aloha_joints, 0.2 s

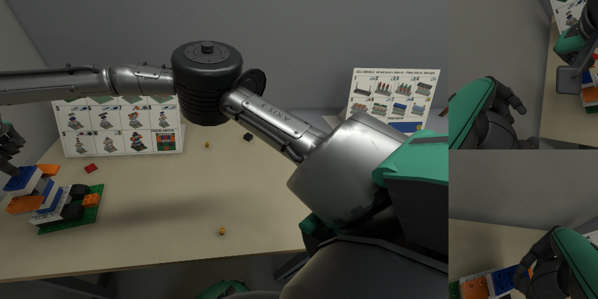R joints 102 -4 -95 67 70 -62 51, 549 186 178, 0 0 -100, 89 46 0, 0, tips 16 40 122, 17 51 123, 6 44 72, -10 40 64, -21 39 58. L joints 105 83 -73 125 80 -85 45, 435 308 297, -1 -1 -100, -100 -8 1, 21, tips 15 -21 124, 15 -72 125, 7 -43 74, -10 -40 66, -22 -39 60. Torso joints 280. Base. Head -34 40. Camera 108 -48 488, 57 -43 -69, -56 -82 5
[1.833, 1.454, -1.282, 2.175, 1.397, -1.490, 0.793, 0.22, 0.015, -0.021, 0.124, 0.015, -0.072, 0.125, 0.007, -0.043, 0.074, -0.010, -0.040, 0.066, -0.022, -0.039, 0.060, 1.773, -0.065, -1.650, 1.167, 1.220, -1.088, 0.882, 0.00, 0.016, 0.040, 0.122, 0.017, 0.051, 0.123, 0.006, 0.044, 0.072, -0.010, 0.040, 0.064, -0.021, 0.039, 0.058, 0.280, 0.000, 0.000, 0.000, -0.601, 0.697]

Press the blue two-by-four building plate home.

[1.832, 1.454, -1.282, 2.175, 1.396, -1.489, 0.793, 0.22, 0.015, -0.022, 0.124, 0.015, -0.072, 0.125, 0.007, -0.043, 0.075, -0.010, -0.040, 0.065, -0.021, -0.039, 0.060, 1.767, -0.061, -1.653, 1.174, 1.215, -1.084, 0.886, 0.00, 0.015, 0.036, 0.124, 0.016, 0.058, 0.126, 0.006, 0.044, 0.074, -0.010, 0.040, 0.066, -0.021, 0.039, 0.059, 0.280, 0.000, 0.000, 0.000, -0.599, 0.697]
